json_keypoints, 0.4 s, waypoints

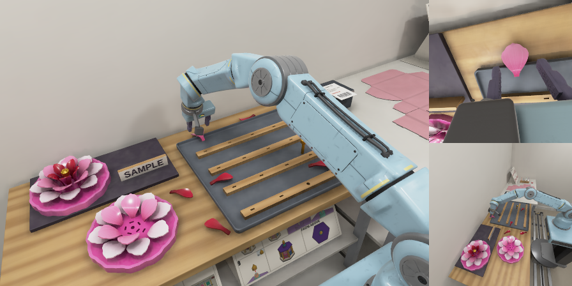R 802 107 57, 30 3 -95, 4 -100 -2, 56. Base. Camera -27 386 615, 74 -32 -59, -45 -89 -8
{"arm": {"points": [765.2, 102.9, 170.8, 800.0, 145.1, 57.4, 803.2, 69.0, 55.6]}, "base": [0.0, 0.0, 0.000]}

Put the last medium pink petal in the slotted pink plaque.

{"arm": {"points": [775.8, 102.6, 139.3, 812.3, 143.9, 26.1, 814.9, 67.8, 24.8]}, "base": [0.0, -0.1, 0.000]}
